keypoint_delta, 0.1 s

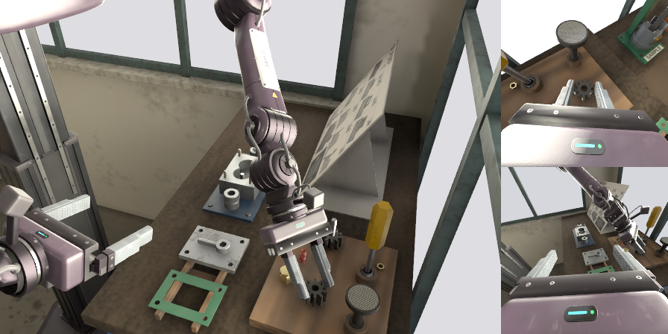R -195 405 422, 48 29 83, 86 3 -51, 110. L 110 582 445, 33 71 -62, -88 0 -48, 40. Base. Camera 1463, 0 60 80, 100 0 0

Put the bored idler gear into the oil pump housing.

R500500500500500500500500500 L492472510509501504497500500
